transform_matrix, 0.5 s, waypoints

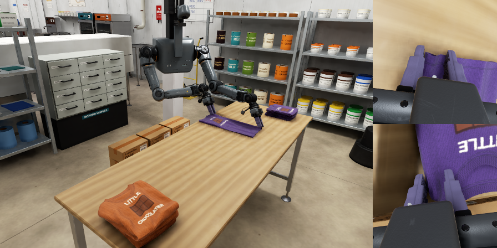R 438 175 30, 54 18 -82, 52 -84 16, 28. L 764 381 30, 63 6 -77, 49 -80 34, 31. Base. Camera 2065 -700 730, -85 34 -40, 36 93 2
right matrix: 0.661 0.517 0.544 0.438 0.512 -0.841 0.177 0.175 0.549 0.161 -0.820 0.030; gripper: 0.028
left matrix: 0.595 0.493 0.635 0.764 0.596 -0.800 0.062 0.381 0.538 0.342 -0.770 0.030; gripper: 0.031
base: 0.000 0.000 0.000

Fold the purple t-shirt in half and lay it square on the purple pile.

right matrix: 0.675 0.520 0.524 0.429 0.467 -0.850 0.242 0.189 0.572 0.081 -0.816 0.038; gripper: 0.033
left matrix: 0.600 0.495 0.628 0.754 0.585 -0.807 0.078 0.394 0.546 0.320 -0.774 0.037; gripper: 0.035
